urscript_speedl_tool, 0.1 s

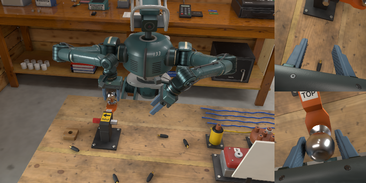R -123 772 1030, 1 100 0, -99 1 13, 56. L 76 701 867, -58 81 6, 11 0 99, 49. Base. Camera 908, 0 58 82, 100 -1 0

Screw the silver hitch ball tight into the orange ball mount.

speedl(in_tool([0.002, 0.001, 0.001, 0.00, 0.07, -2.06]), a=5) # right
rq_move(126) # right
speedl(in_tool([0.000, 0.000, 0.000, 0.00, 0.00, 0.00]), a=5) # left
rq_move(142) # left
set_base([0.000, 0.000, 0.00])
